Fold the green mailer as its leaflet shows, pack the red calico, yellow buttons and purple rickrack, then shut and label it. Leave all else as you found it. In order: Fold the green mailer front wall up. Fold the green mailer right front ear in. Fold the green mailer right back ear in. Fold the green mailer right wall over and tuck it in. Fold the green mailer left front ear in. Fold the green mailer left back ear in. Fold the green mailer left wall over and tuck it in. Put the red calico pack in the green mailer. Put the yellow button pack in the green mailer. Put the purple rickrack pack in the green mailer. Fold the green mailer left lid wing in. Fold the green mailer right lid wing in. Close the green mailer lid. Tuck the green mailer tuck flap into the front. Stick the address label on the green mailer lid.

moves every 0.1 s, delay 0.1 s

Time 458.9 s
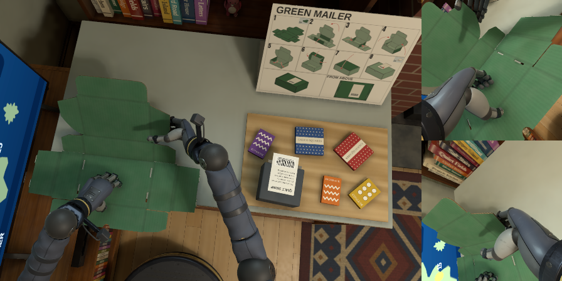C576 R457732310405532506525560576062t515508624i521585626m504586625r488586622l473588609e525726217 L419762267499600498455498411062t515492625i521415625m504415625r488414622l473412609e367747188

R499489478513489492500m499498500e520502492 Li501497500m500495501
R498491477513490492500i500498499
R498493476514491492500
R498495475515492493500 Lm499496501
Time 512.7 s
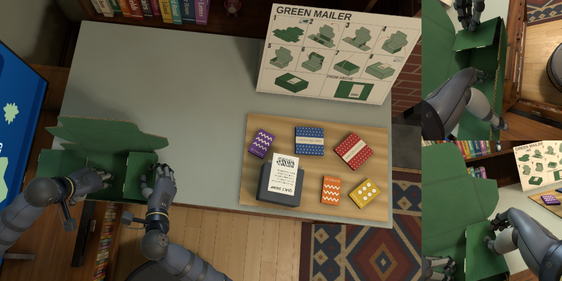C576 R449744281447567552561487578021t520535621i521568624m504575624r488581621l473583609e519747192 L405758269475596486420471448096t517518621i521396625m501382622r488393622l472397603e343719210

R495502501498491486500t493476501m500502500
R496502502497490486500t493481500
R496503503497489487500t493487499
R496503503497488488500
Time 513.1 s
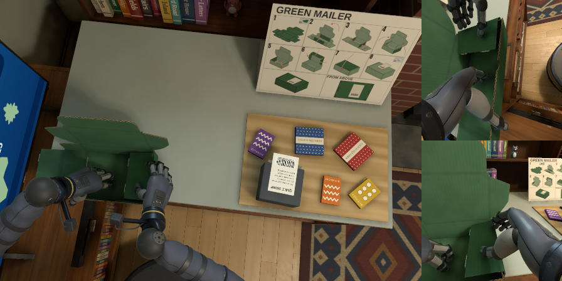C576 R447743281455578544547479586056t517509625i521580626m504581625r488581621l473583609e521744198 L405758269475596487420472448096t517518621i521396625m501382622r488393622l472397603e343719210

R497504504496488489500t494495499
R497504504496487489500t494497499
R497504504496487489500t494499499
R497504504496487489500t494501500
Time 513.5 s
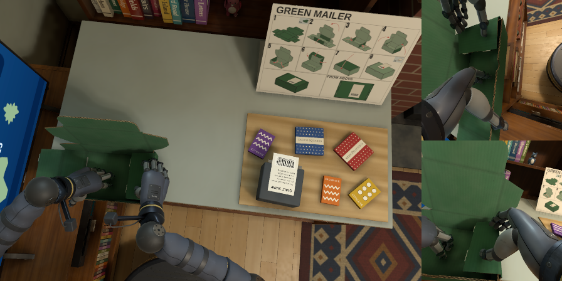C576 R445743281461586533527476593059t516506624i521580626m504580625r488581621l473583609e523739204 L405758269475596487420472448096t517518621i521396625m501382622r488393622l472397603e343719210

R497504505495488489500t494502500
R498504505493488490500t493503500e503484517
R499505505492489490500t493503500e502483517
R500505505491490490500t493504499
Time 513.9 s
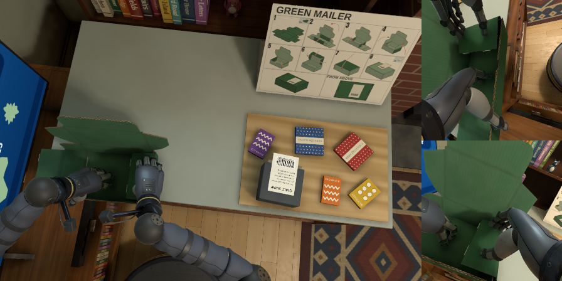C576 R444744281470593521507481598057t515508624i521580626m504580625r488581621l473583609e524733211 L405758269475596486420472448096t516518621i521396625m501381621r488393622l472397603e343719210

R499506505490490491500t494504499
R499506506491491492500t494503499
R500506506493492492500t495503500
R501506504495495495500
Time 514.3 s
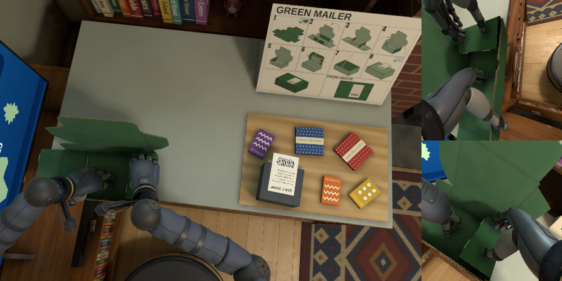C576 R443744281480598505492493599053t513512624i521580626m504580625r488580621l473583609e522727218 L405758269475596486420472448096t516518621i521396625m501381621r488393622l472397603e343719210

R501506503t497502500
Rt498502500r499501501
Rt499501500
R501506503499499500500r499502501
R502506504497496498500t500501500
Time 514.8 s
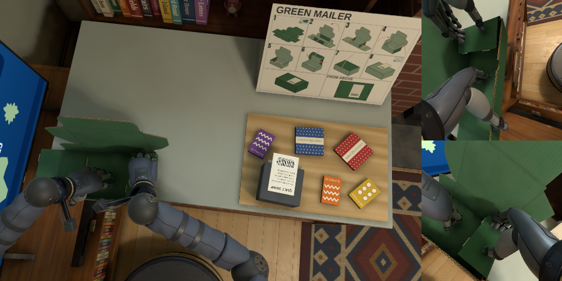C576 R443744281484599501488497599052t512514624i521580626m504580625r488580621l473583609e520725219 L405758269475596486420471448096t516518621i521396625m501381621r488393622l472397603e343719210

R504506504495492496500t501501500
R504506504493489494500
R505506504492487493500t502500500
R505506504492486493500t502499500r499504501
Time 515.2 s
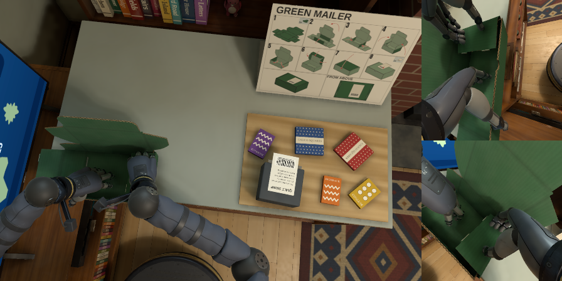C576 R444744281492599494475504597051t513514624i521580626m504580625r488578621l473583609e520722222 L405758269475596486420471448096t516518621i521396625m501381621r488393622l472397603e343719210

R505506503494485494500t502499500r499505501
R505507502497485496500r499506501
R504508501500484498500
R503508500501483499500m499499500r499506501
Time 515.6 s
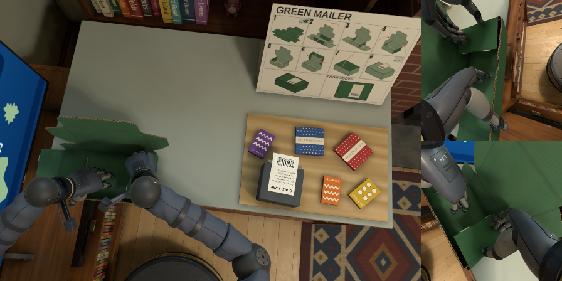C576 R445744281502599489456511589052t515513624i521580626m504581625r488579621l473583609e521718225 L405758269475596486420472448096t516518621i521396625m501381621r488393622l472397603e343719210

R503508500501483499500r499506501
R503508500501483500500
R504509500502483501500r501500500
R504511499503484503500r501497500
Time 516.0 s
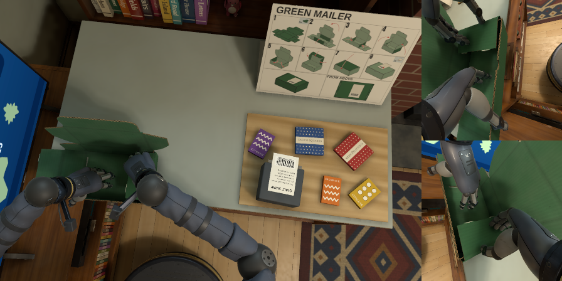C576 R446745280505600494435508576050t518514624i521580626m503580625r487585622l473583609e524717224 L405758269475596486420472448096t516518621i521396625m501381621r488393622l472397603e343719210

R504513499504485505500t496498500m501500501r501496499
R505515498505485507500t495498501
R505518498505485508500t494498501
R505521499505485508500m500501500
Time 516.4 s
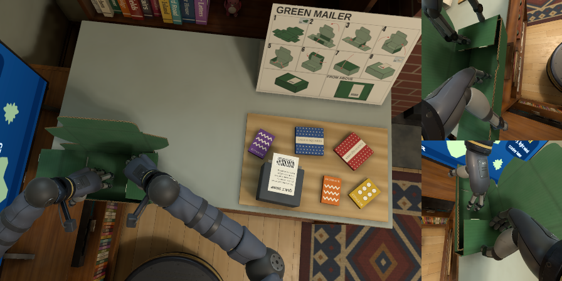C576 R446744278498600501420498560051t517514624i521580626m504579625r488581621l473583609e529718222 L405758269475596487420471448096t516518621i521396625m500380621r488393622l472397603e344719210

R504524499505485508500t495499500m500501500e516511487
R503528500504484507500t495500500
R502531501503484507500
R502534502502484508500t495503501
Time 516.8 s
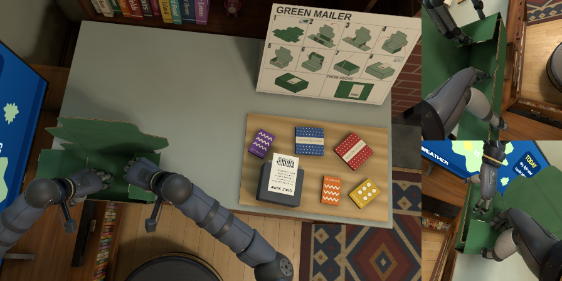C576 R446743277490599506410488543055t516510624i521580626m504580626r488581621l473583609e534719220 L405758269474596487420471447096t516518621i521396625m499380621r488393622l472397603e344719210

R501536502502484509500t495505501
R500538503501485509500t494507501
R499540503501487508500t496508501i500498500
R499505507499500500500t497513500i500496499m500499500 L499505507499500500500
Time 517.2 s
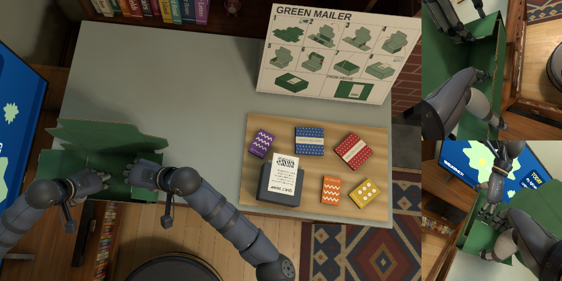C576 R447744276483598504404482521064t518501624i521580626m504580625r488581621l473583609e535718220 L405758268474596487420471447096t516518621i521396625m498380621r488393622l472397603e344719210

Rt498525500i500496499
Rt500522499i500496499 Lm502497499
Rt500513499m500498500 Lm500505503
Rt501513499i500498500 Lt500498500m499509504
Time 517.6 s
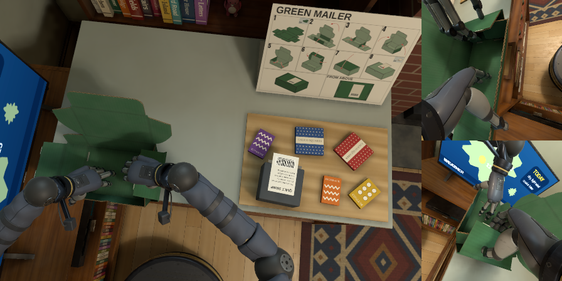C576 R446743277485599503404485523048t514514624i521576625m504578625r488581621l473583609e535717222 L405758270475596487420473446096t517518621i521396625m501371619r488393622l472397603e343719209

Ri500495500m500496500r500491500l500491500 Lt499500500m502500500
R499506501t501508500i500495500l500490500 L499504500m504502502
Rt501506500i500496500r500491500 Lt499500500m504515505
R499506501t501505500i500498500m500499500r500499500 Lm505516506
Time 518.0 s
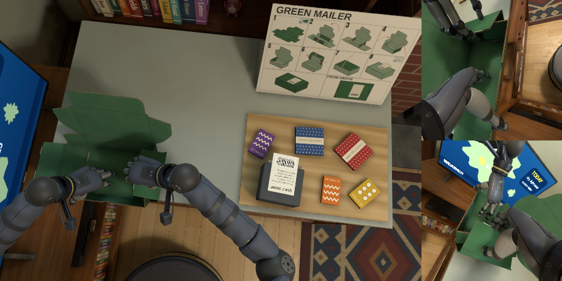C576 R447743277484599504404483523047t515514624i521575625m504576625r488576622l473575609e535718221 L405758270475596487420472447096t516518620i521396625m501373619r488393622l472397603e343719210

Rt501505500r500499500
Rl500499500 Lm502506502
Rt500504500r500499500 Lm501500500
Lm500498500
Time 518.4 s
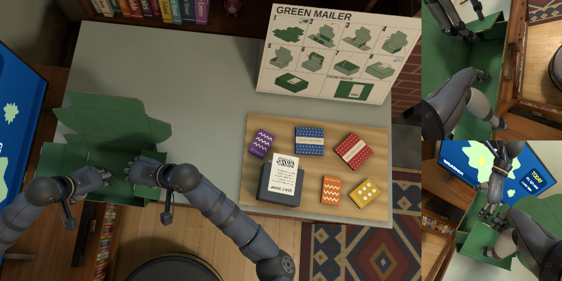C576 R447743277483599504404483522047t515513624i521575625m504575625r488575622l473573609e535718221 L406758270475596487420472447096t517518620i521396625m504381622r488393622l472397603e343719210

Rt500504500 Lt499500500m500498500
Rt501503500
Ri501500500
hold
Rt501502500i500505500m500505500r500506500l500510500
